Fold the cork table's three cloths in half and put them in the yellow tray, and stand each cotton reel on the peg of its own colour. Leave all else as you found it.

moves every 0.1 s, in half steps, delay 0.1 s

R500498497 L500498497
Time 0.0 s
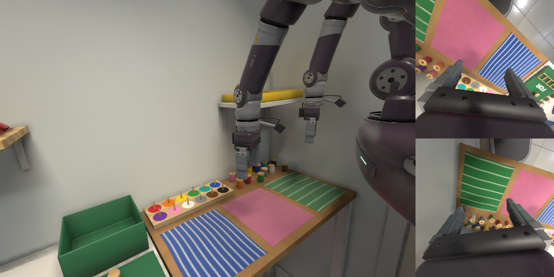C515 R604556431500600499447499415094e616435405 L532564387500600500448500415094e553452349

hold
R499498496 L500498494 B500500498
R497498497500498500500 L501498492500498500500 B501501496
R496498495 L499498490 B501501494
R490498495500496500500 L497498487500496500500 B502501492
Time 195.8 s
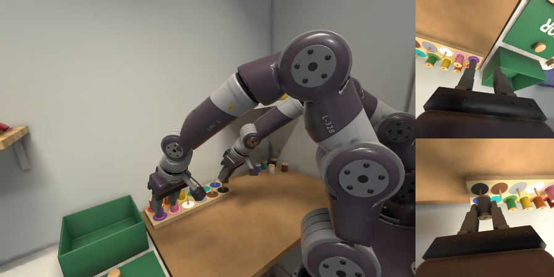C515 R514590427460583538431501427030e595508385 L468578367467588533428500430041e544495324

R431500462
R432502466498494501500
R435508476
R443512485
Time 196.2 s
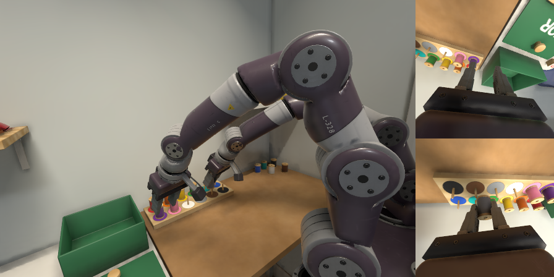C515 R499591419459584537434501425030e585514383 L468578367467588533428500430041e544495324

R454512492
R469508497
R486504499
R497500500
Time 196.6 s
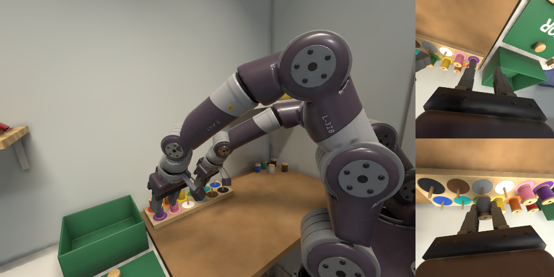C515 R489593418459584536434501425030e577521383 L468578367467588533428500430041e544495324

hold
hold
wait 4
R504498502
hold
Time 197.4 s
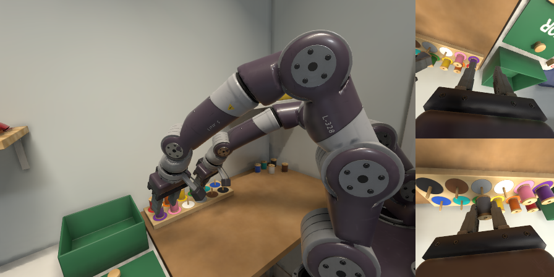C515 R489594418458583536435500424030e577522383 L468578367467588533428500430041e544495324

hold
hold
R504498499
hold
R504498499
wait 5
R503500497
R503502497
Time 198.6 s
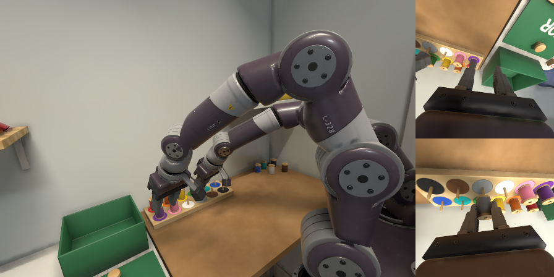C515 R490594418458583536434500424030e577521383 L468578367467588533428500430041e544495324

R502504499
R502506499
R502508499
R503510500
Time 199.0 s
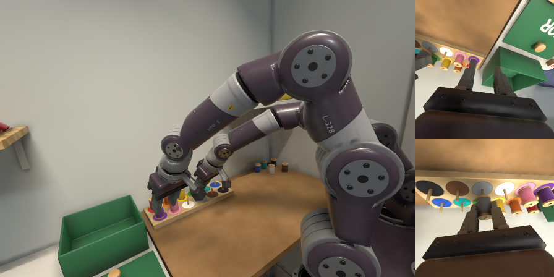C515 R490595418458583536434500424030e577522383 L468578367467588533428500430041e544495324

R503512500
R503514500
R502514499
R502514499
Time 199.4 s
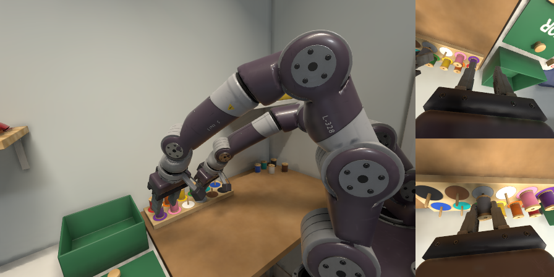C515 R490599418458583536434500424030e576523383 L468578367467588533428500430041e544495324

R503512500
R503510500
R503506500
hold
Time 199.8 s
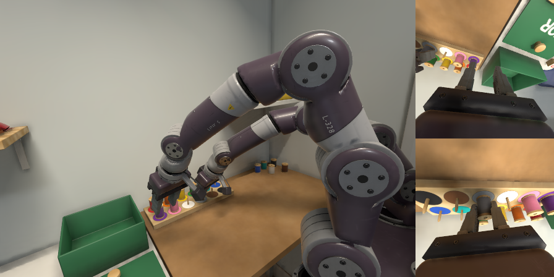C515 R490601418458583536434500424030e575524383 L468578367467588533428500430041e544495324

hold
R503498497
hold
R503498500
hold
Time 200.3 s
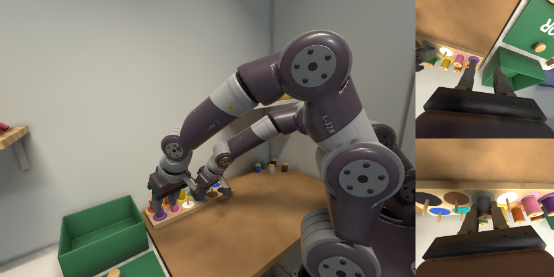C515 R490602418458583536435500424030e575524383 L468578367467588533428500430041e544495324

hold
hold
R502498499500500500511
hold
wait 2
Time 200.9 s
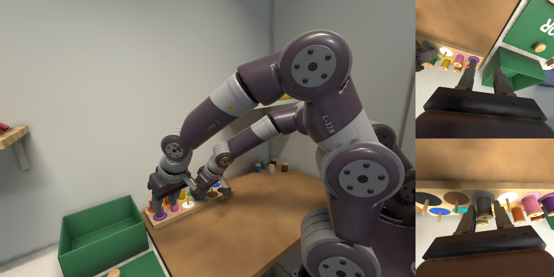C515 R490602418458583536435500424041e575524383 L468578367467588533428500430041e544495324

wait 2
R509480495
R517460489
R528446487
R539446493
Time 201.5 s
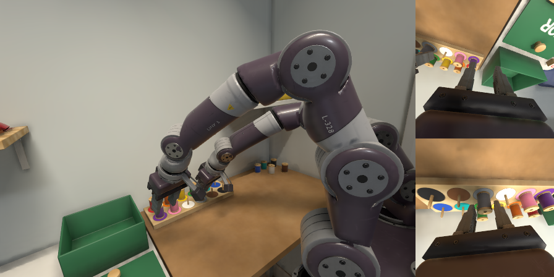C515 R492597416458583536434500424041e577522383 L468578367467588533428500430041e544495324

R553460510500504500500
R566480528500506500500
R576494540500506500500
R579498543500506500500
